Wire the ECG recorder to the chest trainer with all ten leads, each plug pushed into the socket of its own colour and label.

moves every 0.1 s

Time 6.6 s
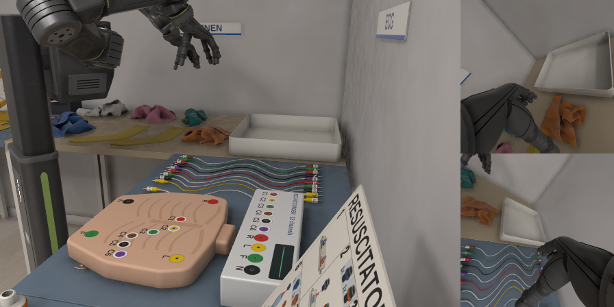C517 R475520518500600500577500564080t513490603i518589604m503590605r489590602l476588586e409493449 L455531615500600500423500436081t513510603i518411604m503410605r489410602l476412586e382459645

R498499500 L498499500
B500498497
B500494490
B501489479
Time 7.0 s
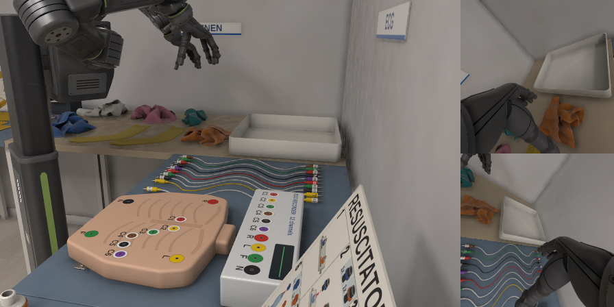C517 R475519515500600500578500563080t513490603i518589604m503590605r489590602l476588586e408493448 L457531613500600500422500437081t513510603i518411604m503410605r489410602l476412586e384459644

L500500498 B501483468
B501477459
B500472450
B500468442
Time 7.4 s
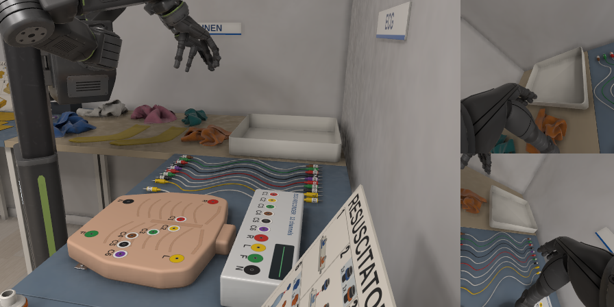C517 R476520492500600500586500551080t513490603i518589604m503590605r489590602l476588586e401493436 L472531591500600500414500449081t513510603i518411604m503410605r489410602l476412586e401459634

B500464435
B500461430
B500459426
B500457423
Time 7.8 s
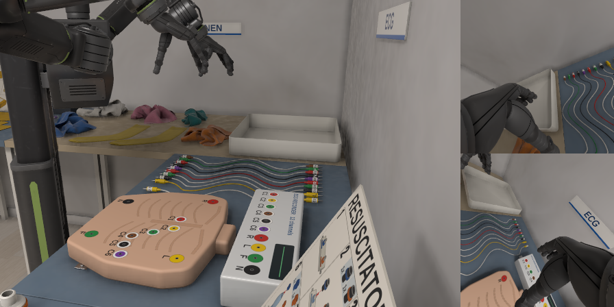C517 R470520454500600500595500532080t513490603i518589604m503590605r489590602l476588586e385493417 L488531552500600500405500468081t513510603i518411604m503410605r489410602l476412586e427459610

B500456421
B500457422
R498499501 B500458423
B500459426
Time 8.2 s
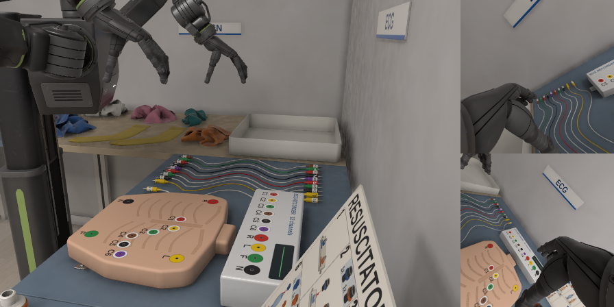C517 R455520416500600500600500508080t513490603i518589604m503590605r489590602l476588586e364493400 L495531507500600500400500492081t513510603i518411604m503410605r489410602l476412586e450459578

B500461431
B500465437
B500469443
B500473451
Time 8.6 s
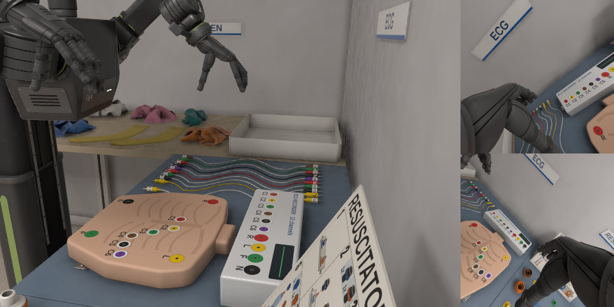C517 R437520389500600500599500489080t513490603i518589604m503590605r489590602l476588586e343493390 L493531471500600500401500511081t513510603i518411604m503410605r489410602l476412586e463459548

B500478460
B501483470
B501489480
B500495490
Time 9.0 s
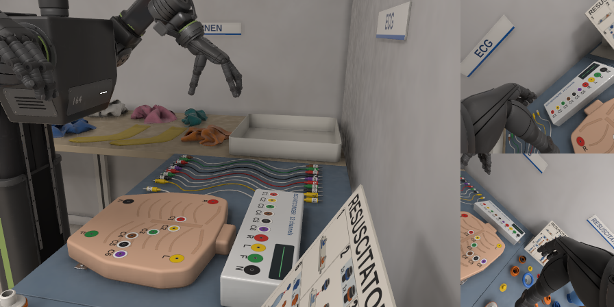C517 R428520379500600501598500481080t513490603i518589604m503590605r489590602l476588586e333493387 L490531455500600500402500519081t513510603i518411604m503410605r489410602l476412586e467459532

hold
hold
hold
hold
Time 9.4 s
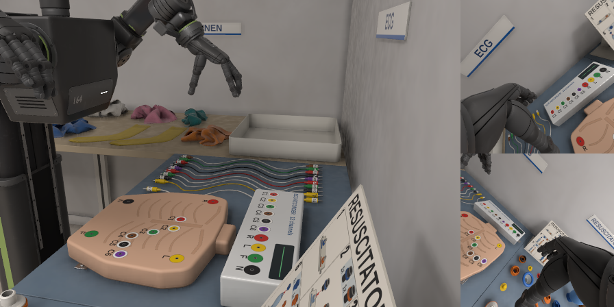C517 R427519379500600500598500481080t513490603i518589604m503590605r489590602l476588586e332493387 L490531456500600500402500519081t513510603i518411604m503410605r489410602l476412586e467459532

hold
hold
hold
hold
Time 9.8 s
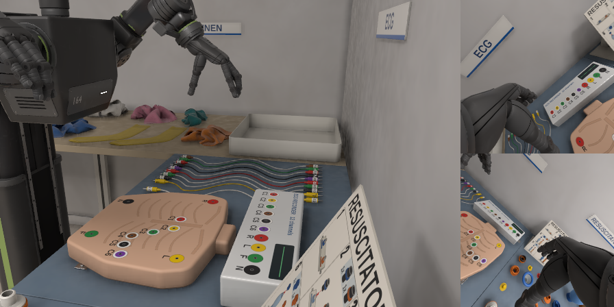C517 R427520379500600500598500481080t513490603i518589604m503590605r489590602l476588586e332493387 L490531456500600500402500519081t513510603i518411604m503410605r489410602l476412586e467460531

hold
Li499500500m500508500r500503501
Li497500500m500529494r500520500l501510505
Li496500500m501547476r501549484l504536503
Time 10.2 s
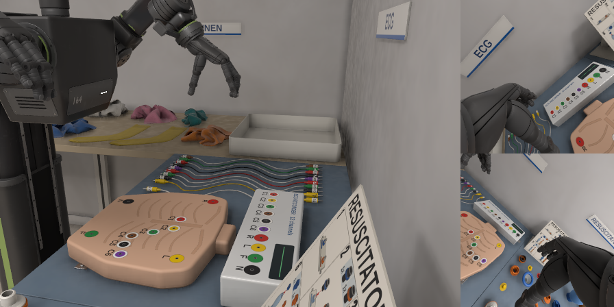C517 R427520379500600500598500481080t513490603i518589604m503590605r489590602l476588586e332493387 L490531456500600500402500519078t513510603i516411604m503429603r489422603l477417589e467459531

Li496500500m502543464r502551462l506553484
Lm502524467r502534457l505543462
hold
Lm500502492
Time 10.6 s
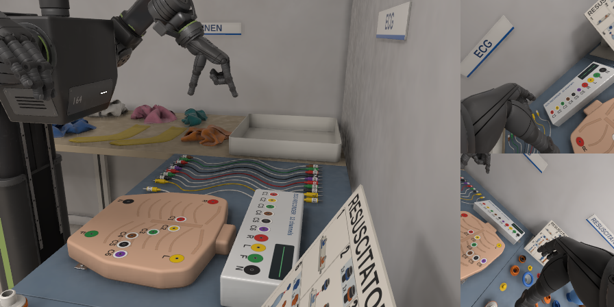C517 R427520379500600500598500481080t513490603i518589604m503590605r489590602l476588586e332493387 L490531456500600500402500519060t513511603i513412604m505463567r492467560l482468555e467459531

Lm500501495r500500498
Lr500500498l500500498
Ri499500500m500492500r500497501 Lm500500498
Ri497500500m500471494r500480500l501490505 Lr500500498l500500498
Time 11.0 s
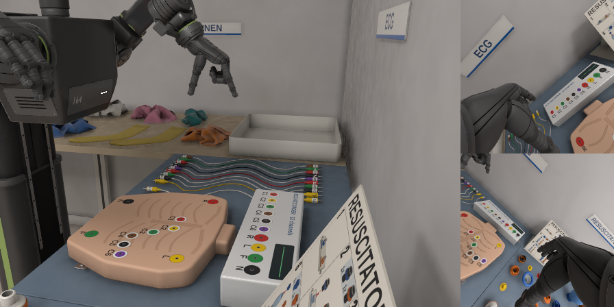C517 R427520379500600500598500481080t513490603i517589604m503585605r489588603l476588586e332493387 L490531456500600500402500519060t513511603i513412604m505464563r492467558l482467552e467459531

Ri496500500m501453476r501451484l504464503 Lr500500498
Ri496500500m502457464r502449462l506447484 Ll500500498
Rm502476467r502466457l505457462
Rr501490468l502480462
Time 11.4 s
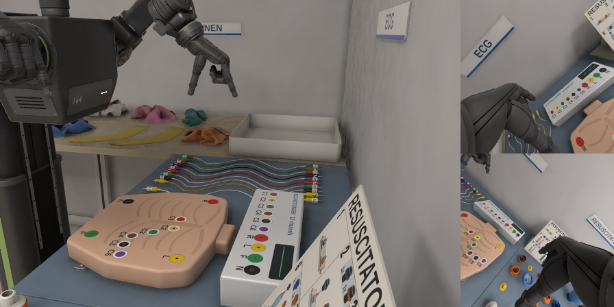C517 R427520379500600500598500481060t513490603i513588604m505537569r491534564l482532564e332493387 L490531456500600500402500519060t513511603i513412604m505464563r492467556l482467550e467459531

Rm500498492
Rm500499495r500500496
Rr500500498l500501498
Rm500500498l501500498 L501499499499502499500
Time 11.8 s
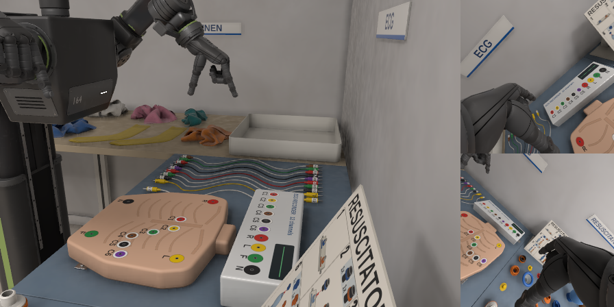C517 R427520379500600500598500481059t513489603i513588604m505536563r491534556l482533551e332493387 L490531456500600500402500519060t513511603i513412604m505464563r492467556l482467550e467460531

L504499495499505497500
L510498490498509494500
L515496483497515491500
L520494477496521487500
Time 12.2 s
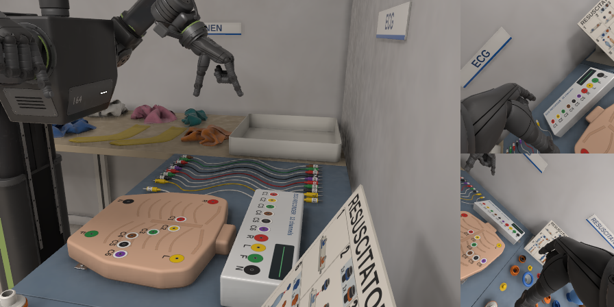C517 R427520379500600500598500481060t513489603i513588604m505536563r491534555l482533550e332493387 L494530451507600498405507530060t513511603i513412604m505464563r492467556l482467550e468460531

L523493472496527483500e506507498
L524492468496533479500e507509498
L523491464498538475500e508510497
L521491462500544471500e510513497
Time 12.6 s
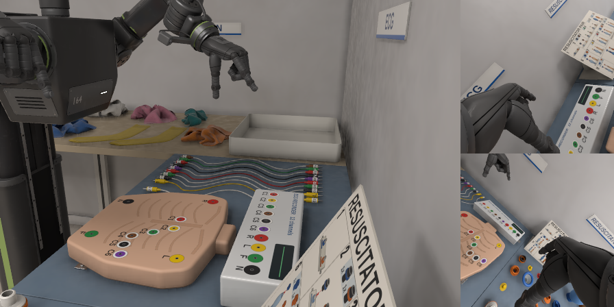C517 R427520379500600500598500481060t513489603i513588604m505536563r491534555l482533550e332493387 L503528440527596489426528561060t513511603i513412604m505464563r492467556l482467550e470463530

L517493463504549466500e511515497
L511498465508553462500e512517498
L505505470512557458500e513520498
L498515477517560455500e514521498
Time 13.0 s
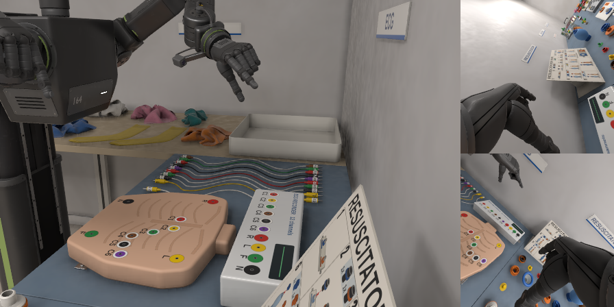C517 R427520379500600500598500481060t513489603i513588604m505536563r491534555l482533550e332493387 L508527428553580474487538592060t513511603i513412604m505464563r492467556l482467550e473468529

L494527486522562452500e514523498
L492541497528564450500
L493554510533565449500
L498565524538565449500e513525497
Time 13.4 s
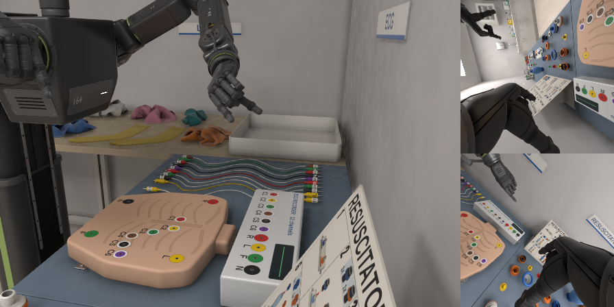C517 R427520379500600500598500481060t513489603i513588604m505536563r491534555l482533550e332493387 L506539426566558452562494578060t513511603i513412604m505464563r492467556l482467550e477475528

L506572538541564450500e512524497
L516576553546561452500e511524496
L527574564549559454500e509522496
L537568572552556457500e508522495
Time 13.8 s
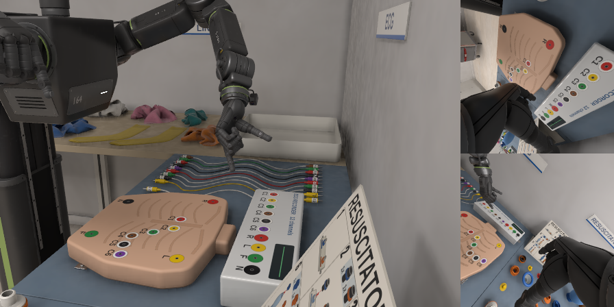C517 R427520379500600500598500481060t513489603i513588604m505536563r491534555l482533550e332493387 L511563442555554437573432506060t513511603i513412604m505464563r492467556l482467550e481483528

L546558578554552460500e507521495
L552545579555546463500e506520495
L556531577555541466500e505519495
L556518572553535469500e504517494
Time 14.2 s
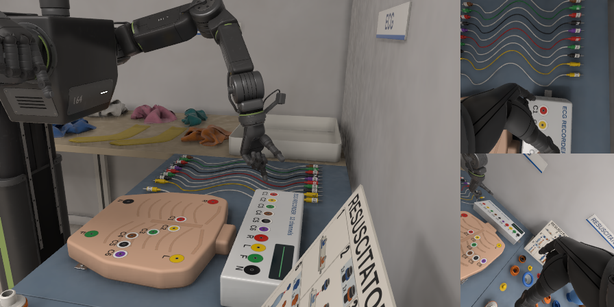C517 R427520379500600500598500481060t513489603i513588604m505536563r491534555l482533550e332493387 L527579467548570447526431433060t513511603i513412604m505464563r492467556l482467550e483489527

L554506565550530472500e504517495
L549497556546524475500e503515495
L543490547542519478500e503515496
L536487538536515481500e502512495
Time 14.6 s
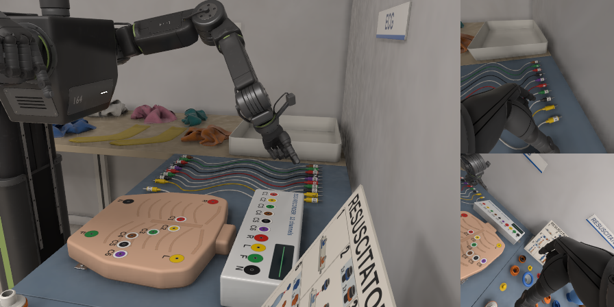C517 R427520379500600500598500481060t513489603i513588604m505536563r491534555l482533550e332493387 L543579486556578471490472405060t513511603i513412604m505464563r492467556l482467550e485494527

L529486529529511485500e502511497
L521487522522508488500e501507496
L514490514515505491500e501507498
L507494508
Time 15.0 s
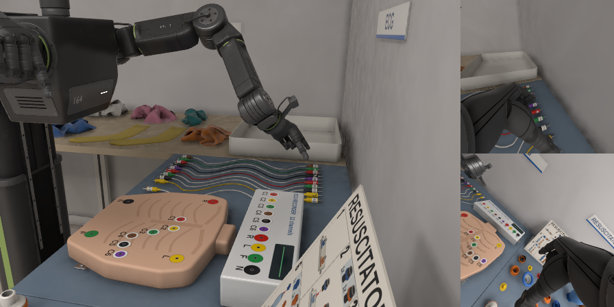C517 R427520379500600500598500481060t513489603i513588604m505536563r491534555l482533550e332493387 L550575493563576484479498402060t513511603i513412604m505464563r492467556l482467550e485497526

L502497504504501497500
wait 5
L499499502
hold
hold
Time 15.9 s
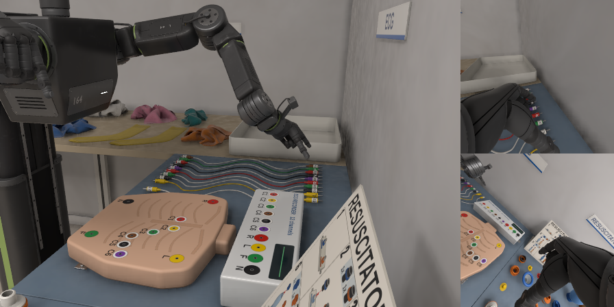C517 R427520379500600500598500481060t513489603i513588604m505536563r491534555l482533550e332493387 L550575494564575486478500402060t513511603i513412604m505464563r492467556l482467550e485497526

L499499502
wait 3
R501500502501499500500
R506503504502497500500
R513507507505493499500
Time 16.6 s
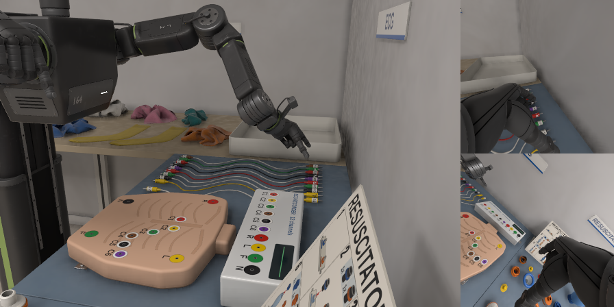C517 R429520379500600502599501483060t513489603i513588604m505536563r491534555l482533550e333493386 L550574494564575486478500402060t513511603i513412604m505464563r492467556l482467550e485497526

R521511510508489499500e520510474
R529516515511485499500e529514466
R536520521514481499500e539517460
R543525529516477499500e549521456
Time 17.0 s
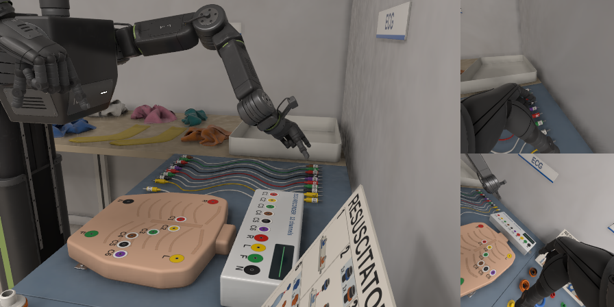C517 R438526385499599515600501500060t513489603i513588604m505536563r491534555l482533550e341497377 L550574494564575486478500402060t513511603i513412604m505464563r492467556l482467550e485497526

R548528538517474500500e560524454
R551532548518471501500e572527455
R551535558519469502500e581527460
R549537568519468504500e590527467
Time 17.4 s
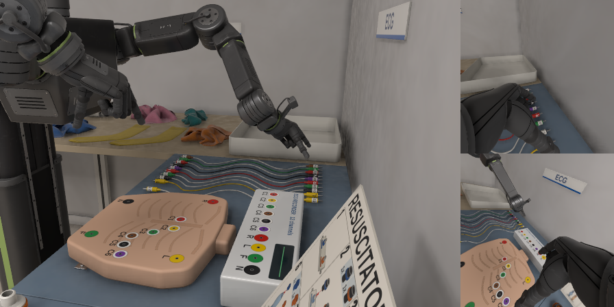C517 R454536400489594533595500533060t513489603i513588604m505536563r491534555l482533550e362505362 L550574494564575486478500402060t513511603i513412604m505464563r492467556l482467550e485497526

R545539578518467505500e597529476
R538540586517466506500e603528487
R530542592515466507500e605526499
R520542595512467507500e603523511
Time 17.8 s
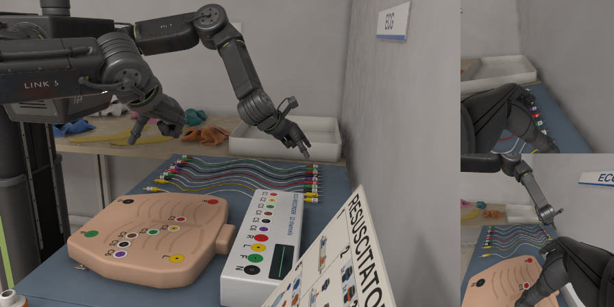C517 R466549428467585542576497565060t513489603i513588604m505536563r491534555l482533550e394514357 L550575494564575486478500402060t513511603i513412604m505464563r492467556l482467550e485497526

R509541595509468507500e601519523
R499540593507469507500e593517531
R490538587504471506500e585513538
R484536579502473506500e576511543
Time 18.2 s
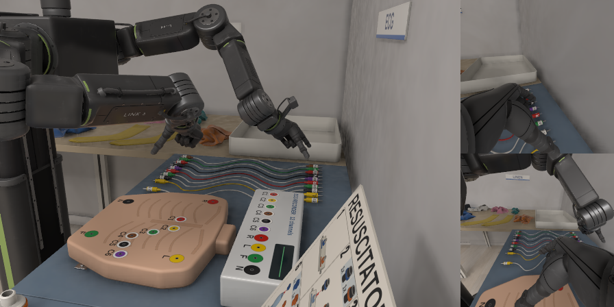C517 R465562456447578533549497587060t513489603i513588604m505536563r491534555l482533550e425520366 L550575494564575486478500402060t513511603i513412604m505464563r492467556l482467550e485497526

R480533569501476504500e565509545
R478530559500479503500e553507542
R478525548499482502500e543505539
R481521537499486502500e533503533
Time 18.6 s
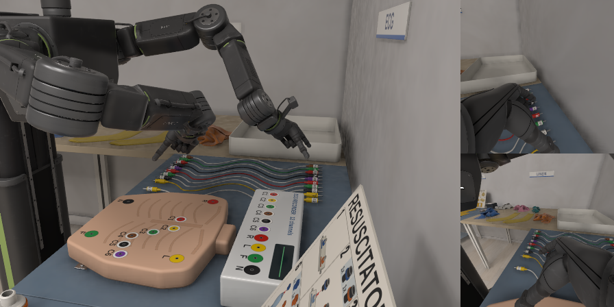C517 R458571474438576518527499596060t513489603i513588604m505536563r491534555l482533550e444522379 L550575494564575486478500402060t513511603i513412604m505464563r492467556l482467550e485497526

R485515526499490501500e523502525
R490509516499494501500e514501516
R494504508500497500500
hold
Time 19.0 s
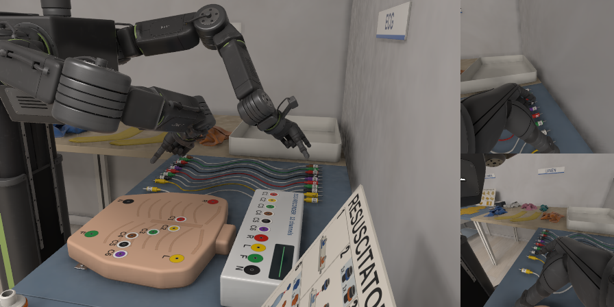C517 R455574479435575513520500598060t513489603i513588604m505536563r491534555l482533550e450522386 L550575494564575486478500402060t513511603i513412604m505464563r492467556l482467550e485497526

hold
R499500501
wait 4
R498499501
hold
hold
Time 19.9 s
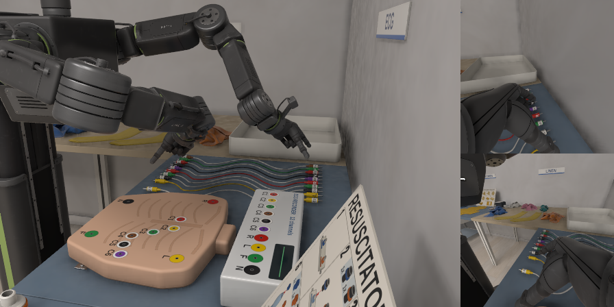C517 R455575480436575514520500598060t513489603i513588604m505536563r491534555l482533550e450523386 L550575494564575486478500402060t513511603i513412604m505464563r492467556l482467550e485497526

hold
R498501506t500503501i500497501 L499501500500499500500t500497501i500503501
R498504512t500509501i500491501 L498504500t500491501i500509501
R497509525t500511501i500488501 L498509499500498500500t500489501i500512501
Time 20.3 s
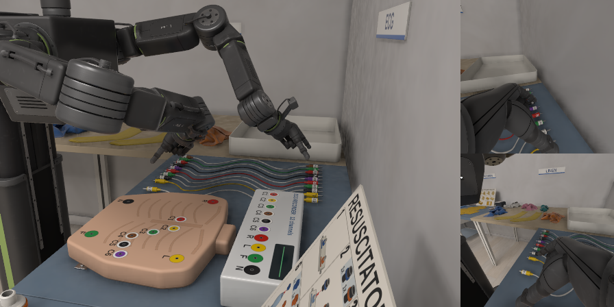C517 R455575482436575513520500598051t513495605i513581606m505536563r491534555l482533550e451523387 L550575494564575486479500402051t513505605i513419606m505464563r492467556l482467550e485497526

R496514538t500512500i500490500 L498514499500498500500t500488500i500510500
R494520552t500511500e525512543 L498519498500498500500t500489500
R493525561t500512500i500494499 L498524498500497500500t500488500i500506499e502527493
R493530564t500514500i500490500 L497530498t500486500i500510500e502533496
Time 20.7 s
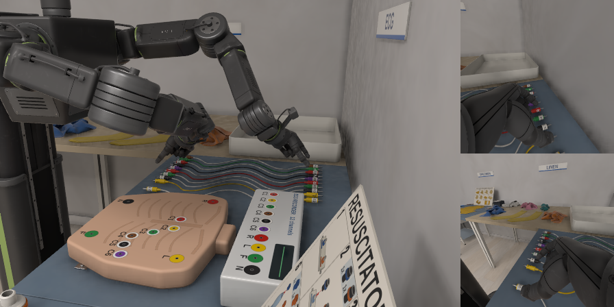C517 R453582498435575513520500598032t513509605i513571606m505536563r491534555l482533550e457527399 L550582493564576488482500402032t513491605i513429606m505464563r492467556l482467550e486502524

R493534560t500510500i500489500 L497534498500497500500t500490500i500511500
R494536546500501499500t500503500i500496500 L497536499t500497500i500504500
R496536530t500501500i500496500 L498536499t500499500i500504500
R497530516t500503499i500493499 L498530499500499500500t500497499i500507499
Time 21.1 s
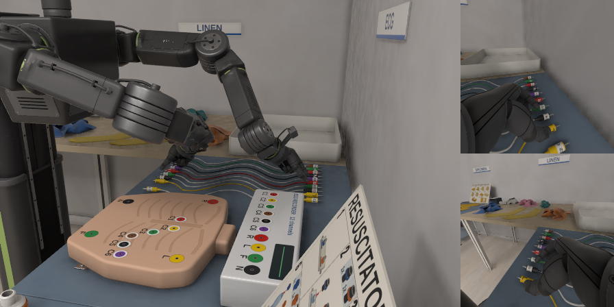C517 R452593512435575513520500598021t513515605i513563606m505536563r491534555l482533550e461535415 L549594493565576490484500401022t513485605i513437606m505464563r492467556l482467550e486513522

R498522507t502521494i503476493m500500498r500500498l500500499 L498521499t502479494i503524493m500500498r500500498l500500498e497522497
R499513502t500503499i500496499m500500499r501500500l500501500 L498512500t500497499i500504499m500499500r500499500l501500500e499517498
Rt499496501i499506501m500501500r500500501l500500501 Lt499504501i499494501
Rm500500501r500500501l500500501 Lm500500501l500500501
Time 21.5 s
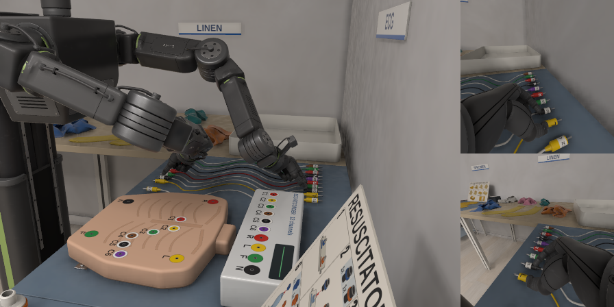C517 R451598513436575513520500598014t513521604i513557605m505537562r492534555l482533550e460539417 L549598493565576490485500401014t513479604i513443605m505463562r492466556l483467550e485519521

hold
hold
hold
L499499500
hold
L499499499
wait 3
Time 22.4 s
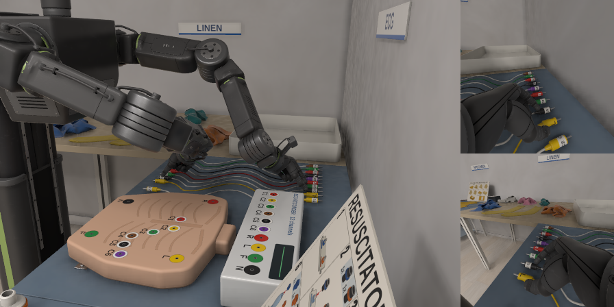C517 R451598513436575513521500598019t512517604i513561605m505536562r492534555l482533550e460539417 L549598492565576490484500401020t512483604i513439605m505463563r492466556l482467550e485519521

R494510502500499500500t501504500i500497500 L505509500500503500500t501496500i500503500e498512501
R490520503500498500500t501506500i500495500 L510518499499505500500t501494500i500505500e497524502
R490523503 L509522500e496529502
R493520502t500505500i500495500 L505520500t500495500i500505500e495526501
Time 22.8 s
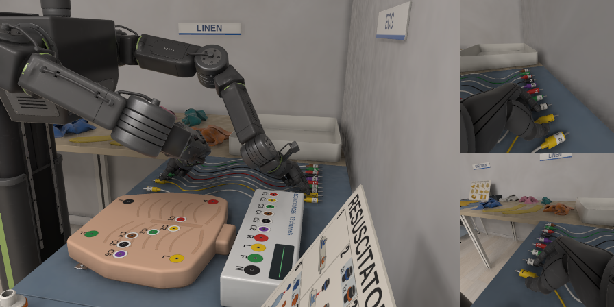C517 R449603514435575512519500598013t513521604i513557605m505536562r492534555l482533550e459542419 L552602492564576487481500402013t513479604i513443605m505464562r492466556l482467550e485524521

R497513501t500504500i500495500 L501513501500501499500t500496500i500505500
Rt500504500i500495500 Lt500496500i500505500
Rt500504500i500495500 Lt500496500i500505500
Rt499504500i500495500 Lt499496500i500506500
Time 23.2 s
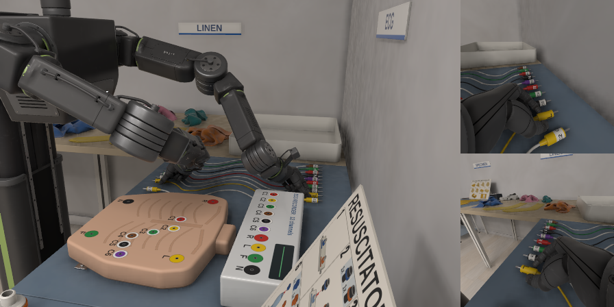C517 R449606514435575512519500598006t514525605i513553606m505536562r492534555l482533550e459544420 L552605492565575487480500402006t513474605i513447606m505464562r492466556l482467550e484528521

Rt499505500i500494500 Lt499496500i500506500
Rt499505500i501494500 Lt499495500i500507500
Rt499501499i500496499 Lt500496499i501506498
Rt500509497i502490496m500500499r500500499l500500499 Lt500488496i502513495m500500498r500500498l501500498
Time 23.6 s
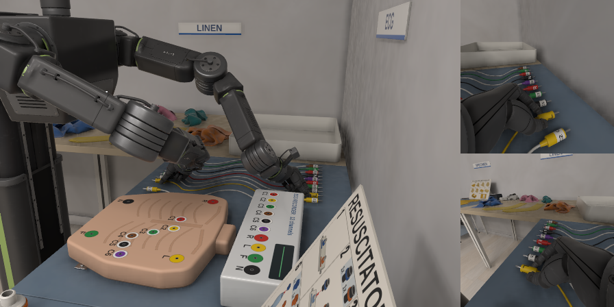C517 R449606514435575513519500598002t514528605i513550607m505536562r492534555l482533550e459544420 L552605492565575487480500402003t513472605i513451607m505464562r492466556l482467550e484528521

Rt501516493i503483492m500500497r500500497l501500498 Lt502481492i504519490m500500497
Rt501522491i503479490 Lt502479491i504520490r500500497
Rt501520492i503481491m500500497l501500498 Lt501479492i504520491m500500497l501500498
Rt500517494i501483493m500500497r500500498l501500498 Lt500482493i503518493m500500497r500500498
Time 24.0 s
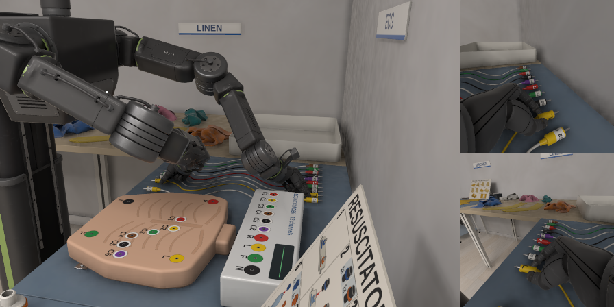C517 R449606514435575512519500598001t515529604i515548605m505536559r492533553l483533548e458544420 L552606492565575487480500402001t514471604i513452605m505463559r492466553l483467548e484528521

R499500500t500515495i501485494r500500498 Lt500484494i503516494r500500498l501500498
Rt500514495i502486495m500500497r500500498l500500498 L500499500t500485495m500500497r500500498l500500498e499504502
R499498500i502487495r500500498l500500498 L499498501t500486495i499515494r500500498l500500498
R499493500t500513496m500500497r500500498 L499494501m500500498r500500498l500500498
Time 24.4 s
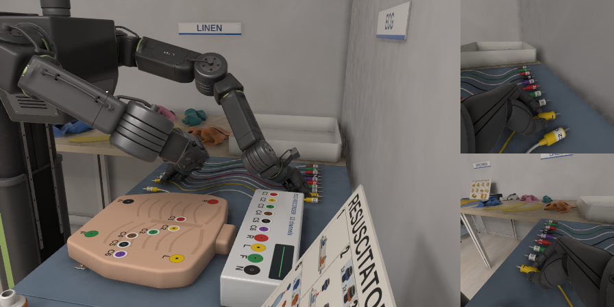C517 R449606514435575512519500598001t514529604i513548605m505537556r492533551l482533546e459544420 L552605492564575487480500402001t513471604i515452606m505463556r492466551l483467546e484529522

R500487499t500512496i502488495r500500498l500500498 L499488501t501487496i501514495m500500498r500500498
R503475496t501507498i501492497m500500498r500501498 L499476500t501492498i501509497m500500498r500500498l500499498
R507462490t501505498i500495498m500501499l500501499e508473486 L497463499499499501500t501494499i501507498m500499499r500499499l500499499
R513453478499500496500t501506498i501494498m500501500r500502500 L494456494493492504500l500499500
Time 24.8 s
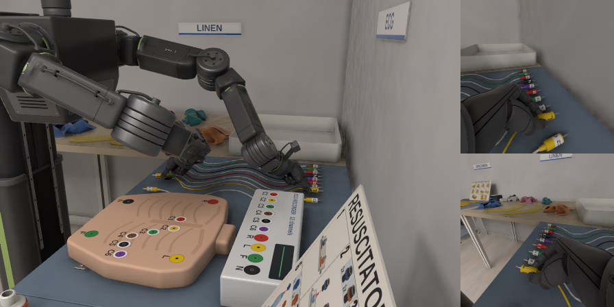C517 R450599513436576512519500598002t513528604i513549605m505537554r492534548l482533544e460540417 L552599492564575487480499402002t513472605i513451606m505463554r492466549l482467544e485524524

R518450464497501491500t501508498i501493498 L489454488485484508500t501492498i501508498m500500501e505469505
R521453450495502484500i501492498l500501500 L485457480479477512500t502490497i502509497r499499500e502469496
R521459441494502479500t501510497i502490497r499501499 L481462473475474514500t502489496i502510496l500499500
R520466435493502475500t501511497i502489496m500500499l500501499 L477468467474473515500t502488496i502512496m500499499r500499499l500499499
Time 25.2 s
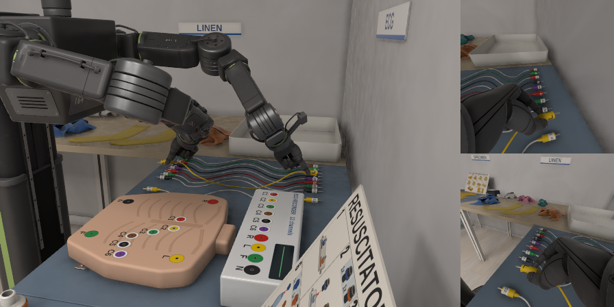C517 R457585499448585510521501598002t514528604i513549606m505538554r492535549l482534544e461521404 L549586487559579484502479402002t513472605i514451606m505463555r491465549l482466544e486514525

R519471432493503473500t501512496i502488495e473441448 L476474463473472515500t502487496i502513495
R517475430492503472500r500501499e466445450 L474478459473472515500i502514495m500499498r500499498e494476475
R516479429492503472500e459452452 L474480455473472515500e494479473
R514482429492503472500 L474481452473472514500t501487496e493484474
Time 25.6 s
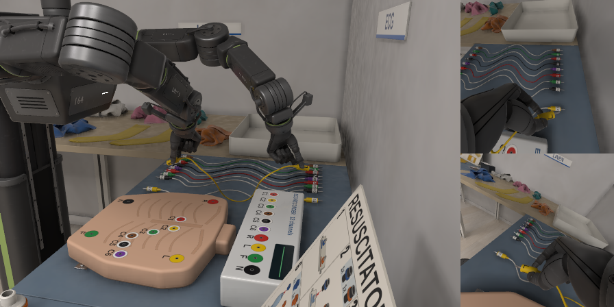C517 R465577476476597505525501597002t514528604i514549605m505538553r491536547l482535543e451503387 L541579474552582478535455418002t514471605i514451606m505462553r492464547l482465543e485507520

R513486429492503472500 L473484451473472514500e495494479
R512488430491503472500e441495451 L473486449473472514500e496504484
R511490432491503473500e436511452 L473488448473473515500e497514489
R510493433491503473500e431523455 L473489448473473515500e499523492
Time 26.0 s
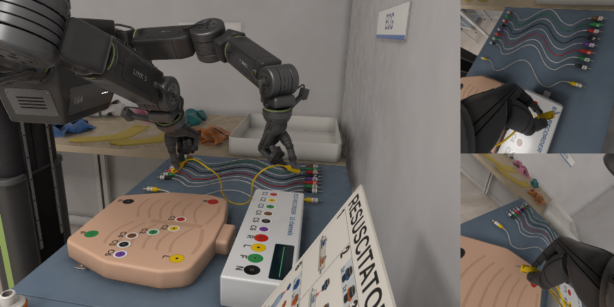C517 R471572453507600498529500596002t514529604i513549605m505538553r491537547l482535543e433498371 L533574457549582469564443449002t513471605i514451606m505462553r491464547l482465543e484506515

R509496434491503473500 L474490448474473515500e499524494
R508498436491504474500 L475492448474472515500
R506499438492504474500 L475493447473472515500
R505500441492504475500 L476494447473472515500
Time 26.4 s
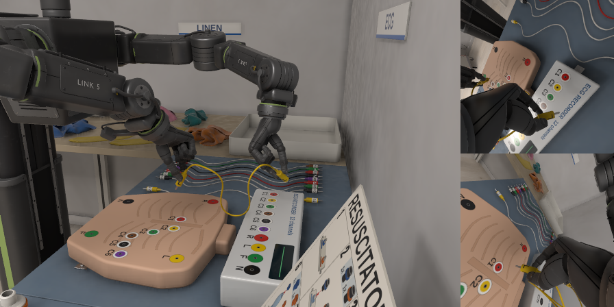C517 R475571432536593489532499595002t514529604i513549605m505538553r491537547l482535543e410506360 L525571440547579460583445488002t513471605i514451606m505462553r491464547l482465543e483512513

R503502444492503476500 L477494447473472514500
R502504448492503477500 L478496449473472514500
R501506451493503477500t502511496i502489496 L478498450472472515500
R499509455493503478500t501507498i501493498 L480500452472472515500
